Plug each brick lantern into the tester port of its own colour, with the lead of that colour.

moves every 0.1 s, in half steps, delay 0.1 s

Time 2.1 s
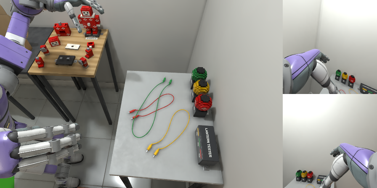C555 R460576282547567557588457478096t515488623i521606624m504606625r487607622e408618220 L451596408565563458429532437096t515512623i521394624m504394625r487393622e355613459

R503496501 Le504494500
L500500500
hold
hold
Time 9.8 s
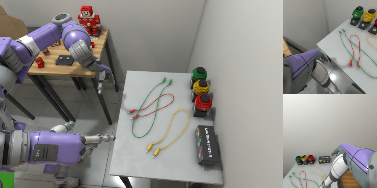C555 R471611295523577559592504460072t515488623i515606624m506544575r490540566e413621223 L458670379505586450459456420072t515512623i515395624m506456574r490460566e405628446

R499668525502534553500e514514511
R486666516498534548500e515518512
R474650506495534543500e515520512
R469628500493530535500e513518512
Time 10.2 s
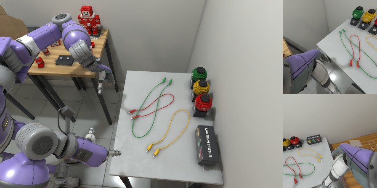C555 R469648300507583556571536439072t515488623i515606624m506544575r490540566e416626225 L458670379505586450459456420072t515512623i515395624m506456574r490460566e405628446

R467602497492526529500e508510507
R472572494492520520500e505506506
R482544496495512512500e504504504
R493518499498504505500
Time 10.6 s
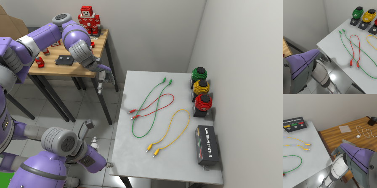C555 R463668299500586551551544426072t515488623i515606624m506544575r490540566e417627226 L458669379505586450459456420072t515512623i515395624m506456574r490460566e405628446

hold
R500498500
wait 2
R500498500t500503501i500498501 L500498500t500497501i500508502
R500496500t500508501i500492501 L500496500t500492502i500514502
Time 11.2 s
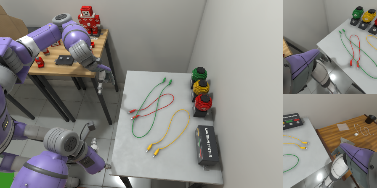C555 R462669299499586551550544425072t515488623i515605624m506544575r490540566e418628226 L458669379505586450459456420071t515512623i515395624m506456574r490460566e405628446

R500496500t500511501i500488501 L500496500t500489501i500516497
Rt500511500i500489500 Lt500488500i500512493
Rt500510497i500493498 Lt500491498i500510486
Rt500511491i500492490 Lt500491493i501511486
